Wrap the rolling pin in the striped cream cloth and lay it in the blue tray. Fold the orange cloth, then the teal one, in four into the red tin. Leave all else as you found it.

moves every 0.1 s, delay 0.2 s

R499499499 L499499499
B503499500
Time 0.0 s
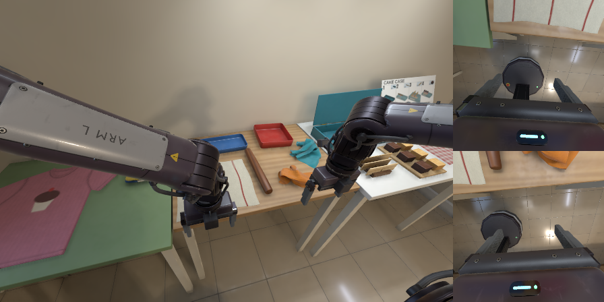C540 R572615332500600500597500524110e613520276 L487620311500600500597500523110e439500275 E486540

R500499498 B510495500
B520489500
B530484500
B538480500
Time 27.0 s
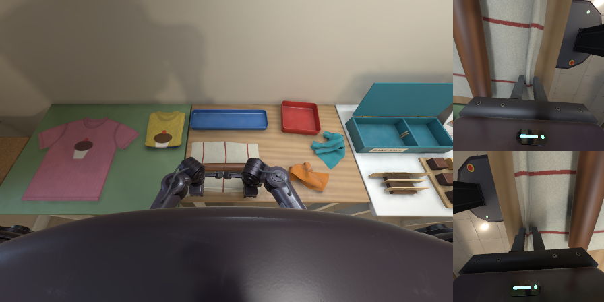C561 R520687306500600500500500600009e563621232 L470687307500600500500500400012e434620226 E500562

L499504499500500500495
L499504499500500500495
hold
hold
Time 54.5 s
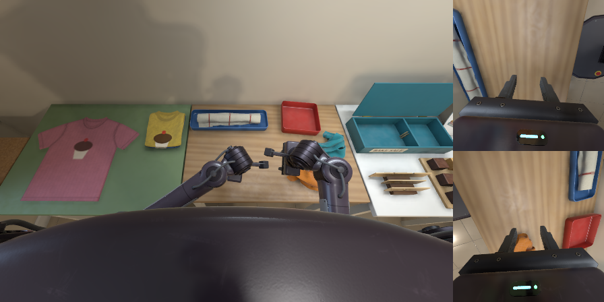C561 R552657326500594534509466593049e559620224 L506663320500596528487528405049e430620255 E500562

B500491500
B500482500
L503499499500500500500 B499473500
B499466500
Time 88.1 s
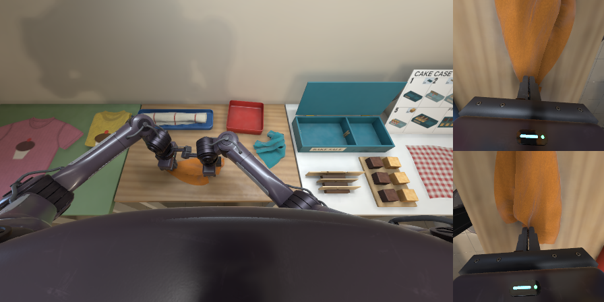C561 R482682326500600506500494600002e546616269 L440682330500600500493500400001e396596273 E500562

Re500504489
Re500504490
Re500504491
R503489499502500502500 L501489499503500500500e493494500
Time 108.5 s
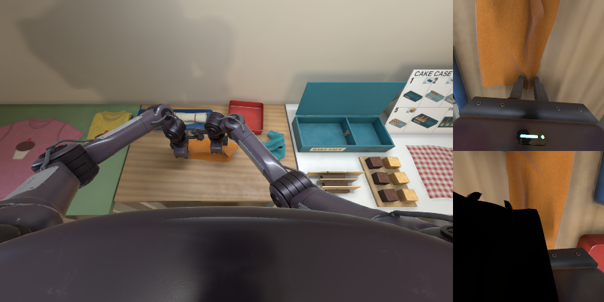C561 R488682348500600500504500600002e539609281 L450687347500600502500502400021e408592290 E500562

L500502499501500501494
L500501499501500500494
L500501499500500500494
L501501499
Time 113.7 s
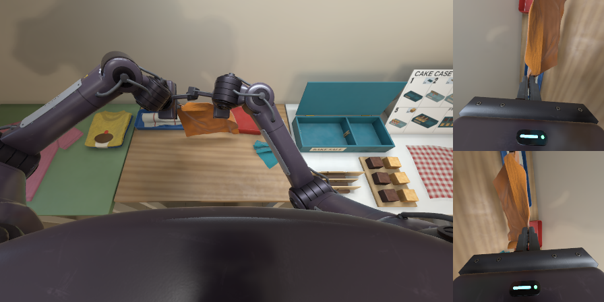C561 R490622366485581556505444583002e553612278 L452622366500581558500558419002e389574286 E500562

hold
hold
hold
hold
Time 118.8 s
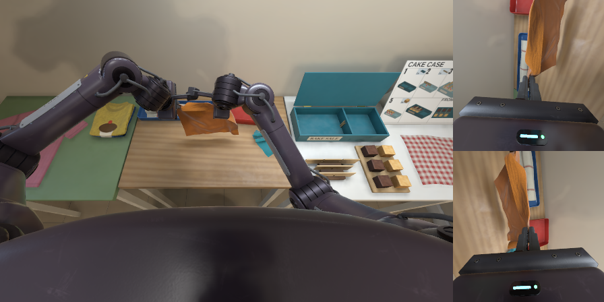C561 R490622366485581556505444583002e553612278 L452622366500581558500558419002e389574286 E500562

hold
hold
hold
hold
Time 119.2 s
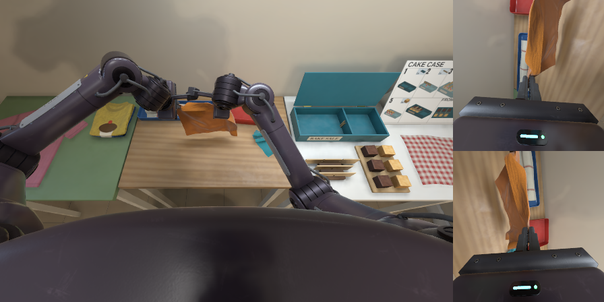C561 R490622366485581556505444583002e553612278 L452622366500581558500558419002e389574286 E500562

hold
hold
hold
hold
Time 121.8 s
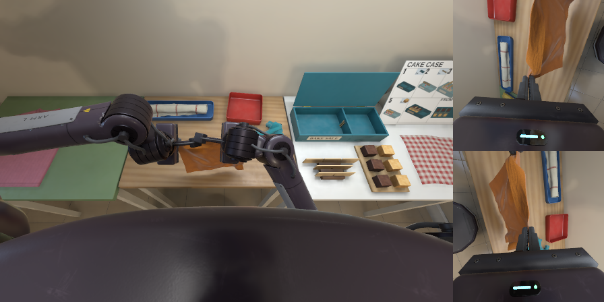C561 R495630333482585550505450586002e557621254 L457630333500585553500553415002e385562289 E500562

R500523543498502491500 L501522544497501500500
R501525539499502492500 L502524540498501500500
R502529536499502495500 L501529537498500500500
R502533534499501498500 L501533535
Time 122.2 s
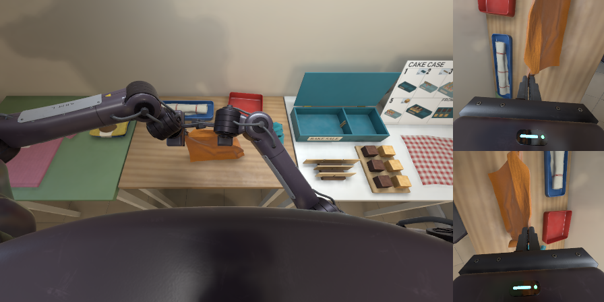C562 R495641352496589546501454589002e558614272 L457641351500588547500547412002e390565291 E500562

R501537534499500500500 L501536534499500499500
R501538533 L501538533498500500500e523512514
R501538532499499500500 L501538533e529512516
R501537531498499501500 L501537533499500500500
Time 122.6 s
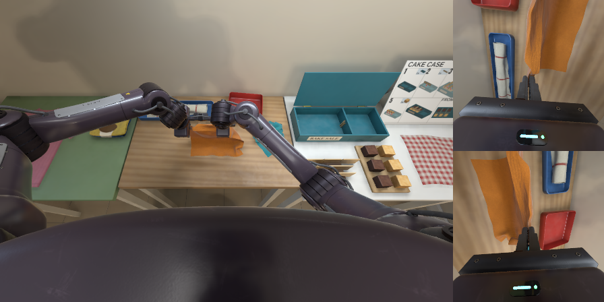C561 R495657368501590544500456590002e560606286 L457657368500590544500544410002e399571297 E500562

R500536530498500501500 L501536530
R500534528 L501534528499501500500
R500527523e462483514 L501528523499501500500
R500520517500499500500e460481510 L501520518
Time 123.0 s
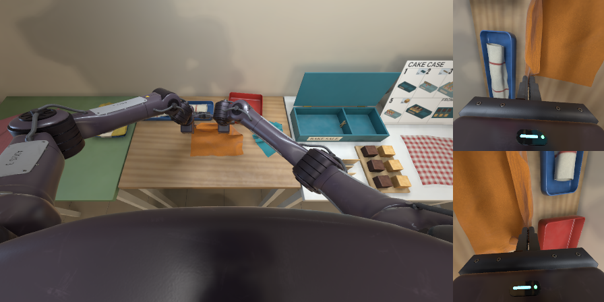C561 R495674382500591541500459591002e549598295 L457674382499591542500542409002e413577302 E500562

R500514509e463480508 L501513511500500500500
Re479486506 L501505504
R500500497500500501500e491494502
L501498498
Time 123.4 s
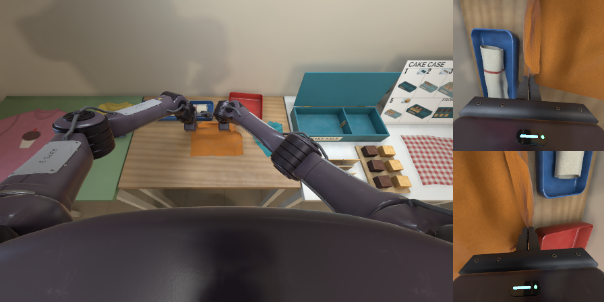C562 R495683389500591541500459591002e537591298 L457683389500591541499541409002e423580304 E500562

R501498496500500500500
hold
hold
hold
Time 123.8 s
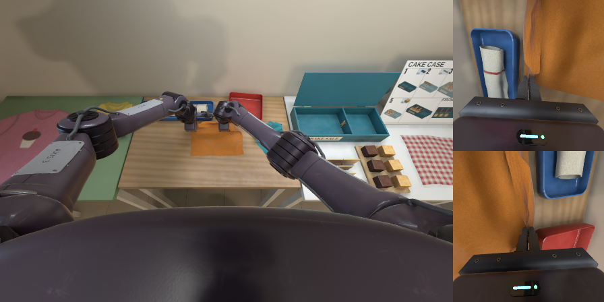C561 R495683389500591540500460591002e536592298 L457682389500591541500541409002e423580304 E500562

hold
R502498497 L500499498
hold
hold
R502497497500500500529
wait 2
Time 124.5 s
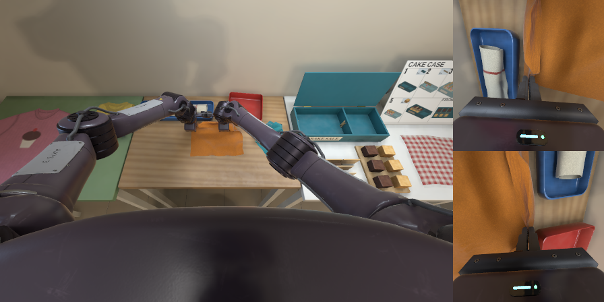C561 R495683389500591540500460591002e536591298 L457683389500591541500541409002e423580304 E500562

hold
hold
hold
hold
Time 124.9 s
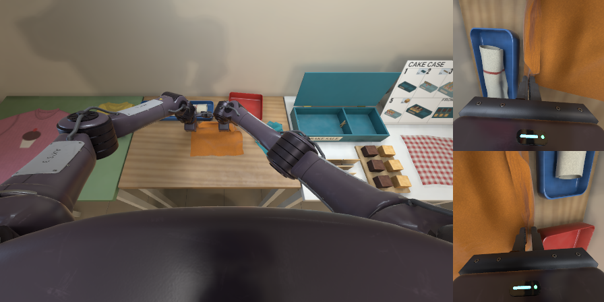C561 R495683389500592540500460592026e536592298 L457683389500591541500541409002e422580304 E500562

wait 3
R501497497
R501488494
R501477488500501501500
R506477483499505502500 L501498498
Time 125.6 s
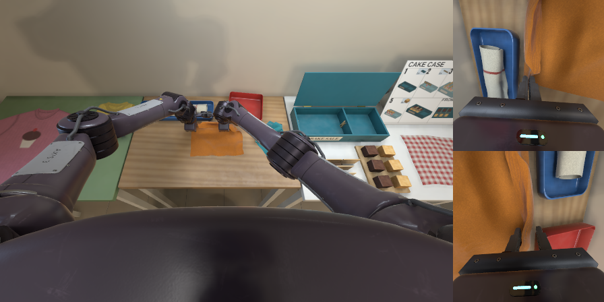C562 R494681389500591540500460591031e539593297 L457683389500591541500541409002e423580304 E500562

R508483483497510503500e515509495
R508491484495514504500
R508497487495516504500
R508500487495516504500
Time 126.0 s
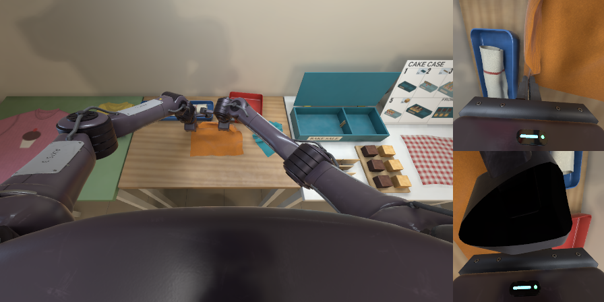C561 R496673383501593537514463592031e548599294 L457682389500591541499541409002e422580305 E500562

R508500487495516505500
R509500487495516505500
R509500487495516504500
R508499488495516504500
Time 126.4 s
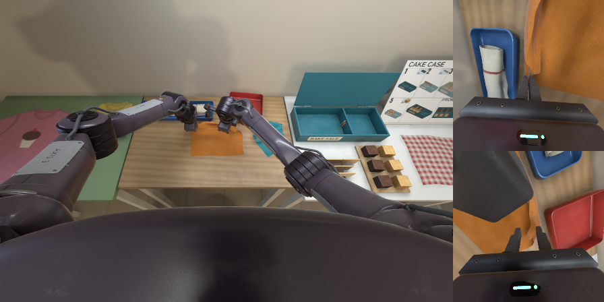C561 R500674377503596529539472588031e549603289 L457682389500591541500541409002e422580304 E500562

R507499488495516505500
R507500487495515505500
R508500488495515504500
R508500488495515504500
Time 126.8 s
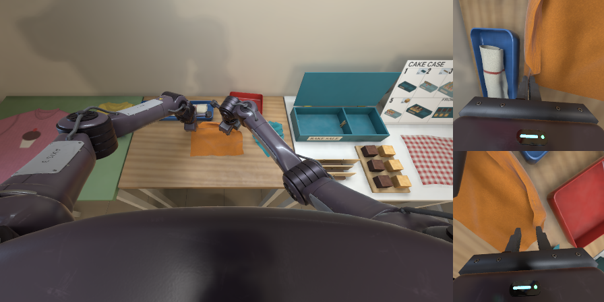C561 R503674372502598520561483577031e548607285 L457682389500591541500541409002e422580304 E500562

R506500489496514504500
R504499492497510503500
R502499496
R501499498500501500500
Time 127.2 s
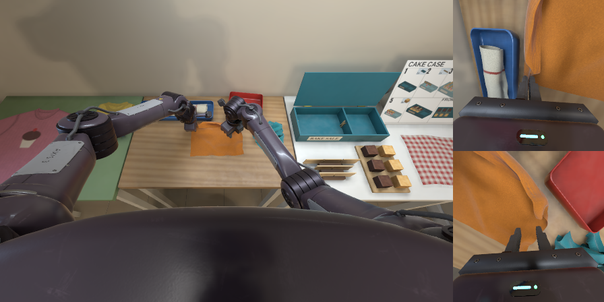C561 R506674368500599514576491564031e546609281 L457682389500591541500541409002e422580305 E500562

hold
hold
hold
R501499499
R500499499
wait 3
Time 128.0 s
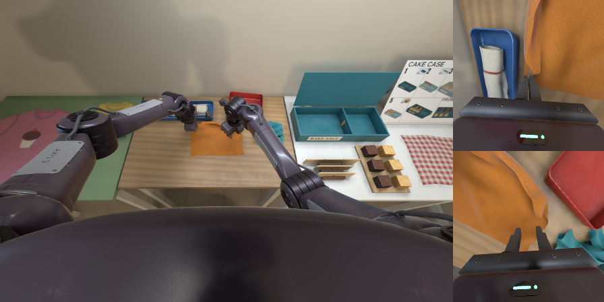C561 R506674368500599514577491564031e546609281 L457682389500591541500541409002e422580304 E500562

L500498497
L500498495 B503500500
L501499492 B506500500
R501499499 L501500491 B509500500
L501500489 B511500500
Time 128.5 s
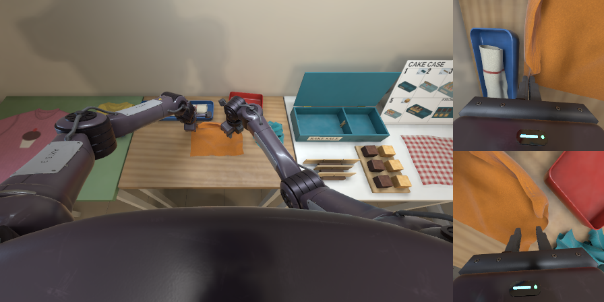C561 R506674369500599514577491564031e546609282 L457682388500591541500541409002e421580305 E500562

L500499487 B513500500
L500499485 B513500500
L500499484 B514500500
L500499484 B514500500
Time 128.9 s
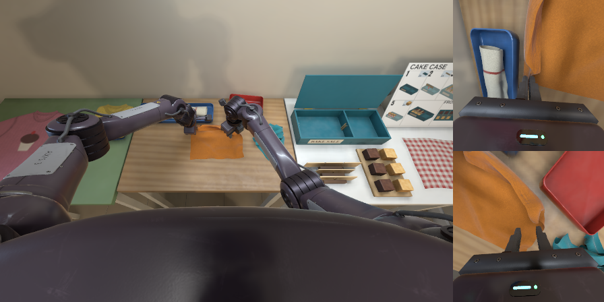C561 R506674368500599514577491564031e546609282 L457682383500591541500541409002e416580303 E500562

L500499485 B513500500
L501499487 B512500500
L501499489 B510500500
L500499491 B508500500
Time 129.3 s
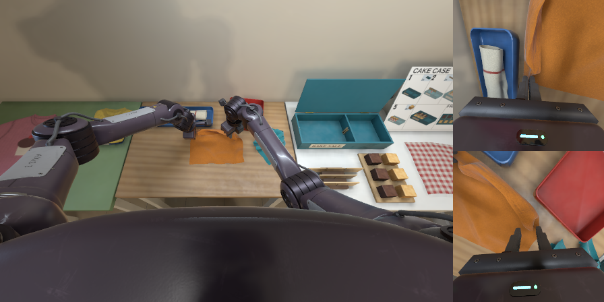C562 R506674368500599514577491564031e547609282 L457682377500591541500541409002e411580300 E500562

L500499494 B505500500
L501498496
hold
hold
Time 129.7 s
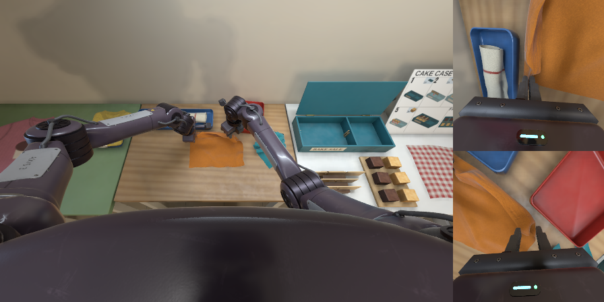C562 R506674368500599514577491564031e547609280 L457682374500591541500541409002e409580298 E500562

hold
hold
hold
hold
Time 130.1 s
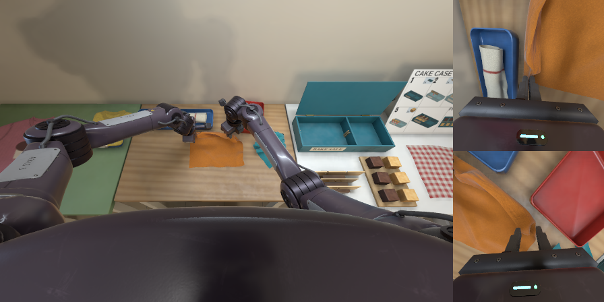C561 R506674368500599514577491564031e547609281 L457682374500591541500541409002e409580299 E500562

hold
R501499498
R501499498500500500503
R501502498499494500500
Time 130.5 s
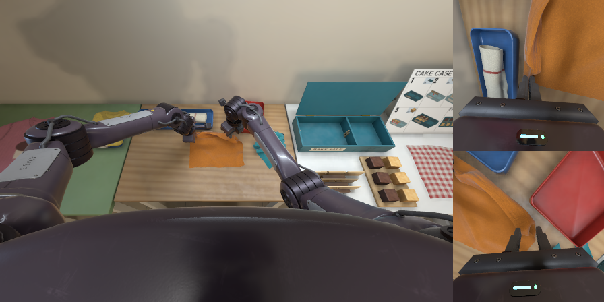C561 R506674368500599514577491564031e547609281 L457682374500591541500541409002e409580299 E500562

R500505499498488499500
R499506499498485498500
R499506499497483499500
R499507498497483499500
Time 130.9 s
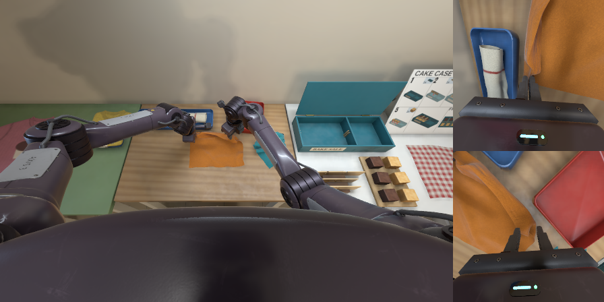C561 R505676368500599511566492575034e546608283 L457682374500591541500541409002e409580299 E500562

R500506498498483499500
R500506498498483499500
R500506498497483498500
R499507498497483498500
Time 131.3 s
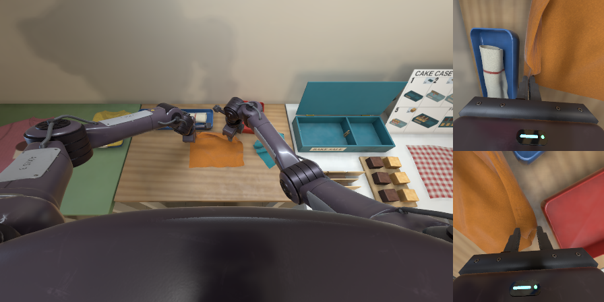C561 R505680368499600507544494590034e546604288 L457682374500591541500541409002e409580299 E500562

R499508498497484499500
R500512498498489499500
R501516499500495500500
R502512498500498500500
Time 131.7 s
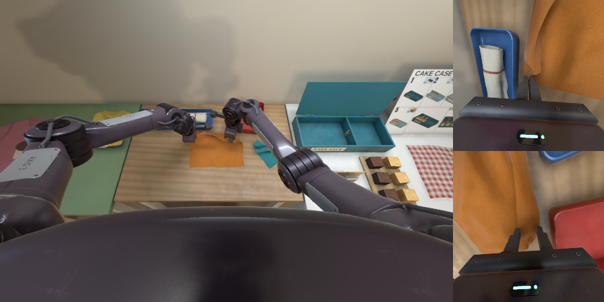C561 R504684368501600503522497597034e543599293 L457682374500591541500541409002e409580299 E500562

hold
R501502497
hold
hold
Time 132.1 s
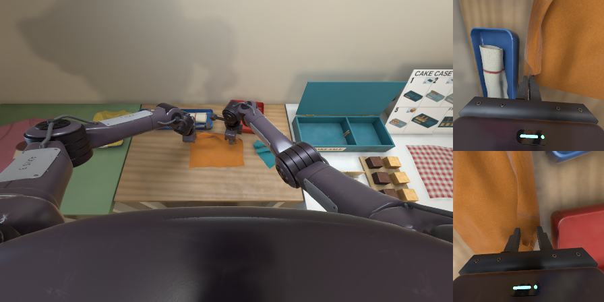C561 R504687368501600502520497598034e542597295 L457682374500591541500541409002e409580299 E500562

R502502497500500500490
R503502497500500500490
R502502497501501500490
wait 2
R503502497500500500490
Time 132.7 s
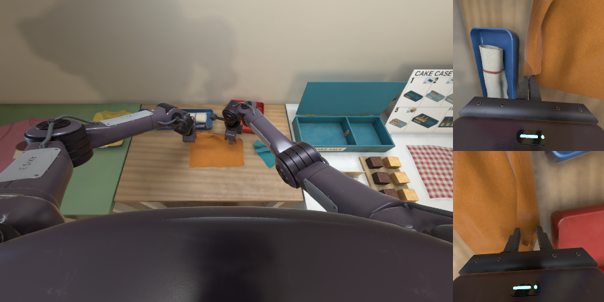C561 R504687368501600503521497598025e542598295 L457682374500591541500541409002e409581299 E500562

R503502497500500500490
R502502498500500500490
hold
R502503496500501500492
R502503496500501501492
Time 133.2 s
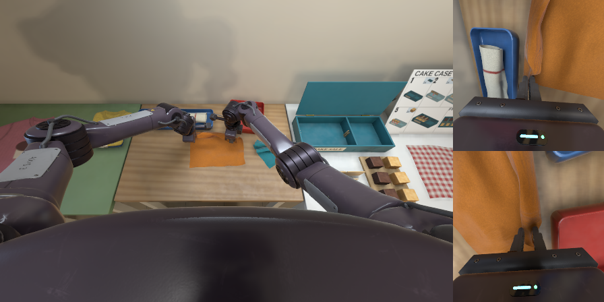C561 R504687369501600503520497598015e542597295 L457682374500591541500541409002e409581299 E500562

R502502496500500501495
hold
hold
hold
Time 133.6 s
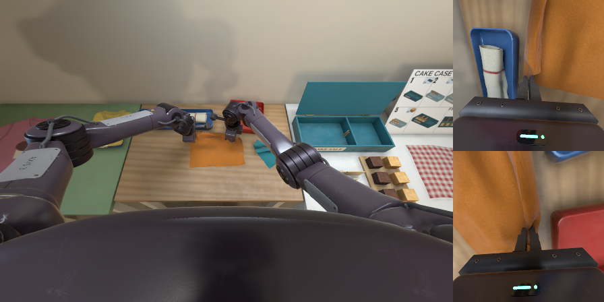C561 R504687368500600503520497598005e543598294 L457682374500591541500541409002e409581299 E500562

R502501497
R502496497
R501490498
R500486498500501500500
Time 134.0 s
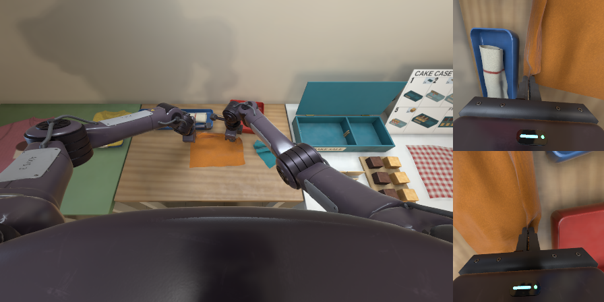C561 R504687368500600503520497598002e543598294 L457682374500591541500541409002e409581299 E500562

R501486498
R501491498
R501496498
hold
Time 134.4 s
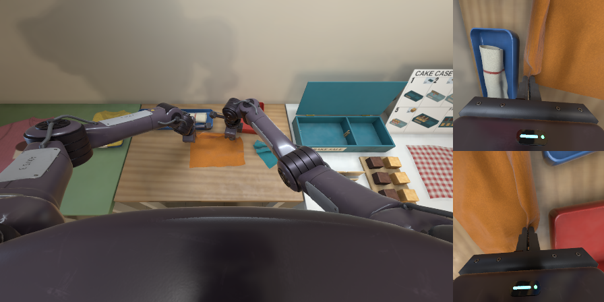C561 R504682368500600503521497598002e544600293 L457682374500591541500541409002e409580299 E500562

hold
R504493502506496499500 L501492497498500500500
R507486505512492499500 L501485495496500500500
R508483504513490499500 L502482495495500500500
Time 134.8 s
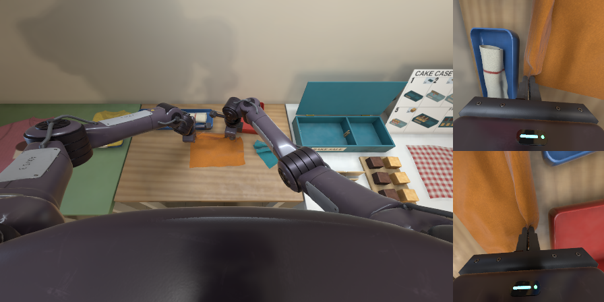C562 R505681368501600506519494598002e546601291 L457681373500592540500540408002e409580299 E500562

R508482504513490499500 L502482494495500500500
R508478505514491499500 L501477496
R507474505515493499500 L500472498501500500500
R505472504512496499500 L500471500504500500500
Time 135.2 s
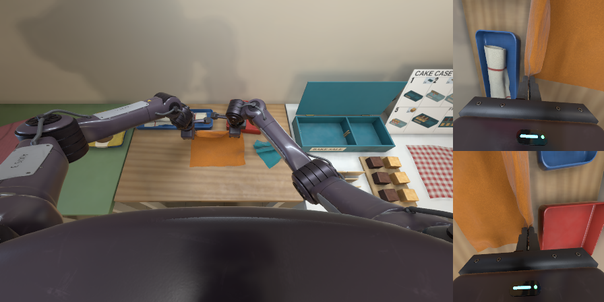C561 R508672371501596527504473596002e557607286 L457673372500594534500534406002e407576300 E500562

R504473502509498500500 L499473501506500500500
R503484500505499500500 L499483500505499500500
R502495499
L500500500
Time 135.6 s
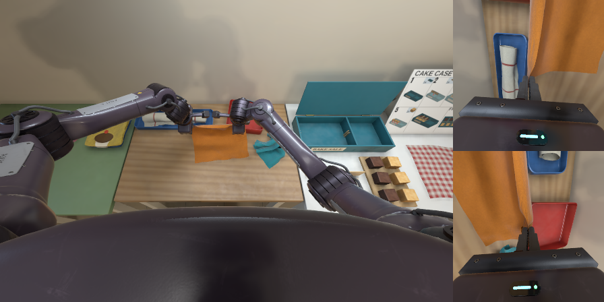C561 R509662373499591540499460591002e565608283 L457662373500591541500541409002e402573298 E500562

hold
hold
R502500497 L501500496
R504505490495499499500 L503507487503499500500
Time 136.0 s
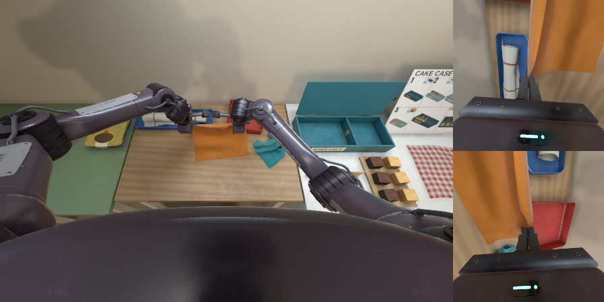C561 R509662372500592540500460592002e565608283 L457662373500591541500541409002e402573298 E500562

R506512482490497499500 L506515477505497499500
R507516477486496499500 L508519470506495498500e492510489
R508518475484495498500 L509521468507495498500e493510489
R508517474483495498500 L508520471507496498500
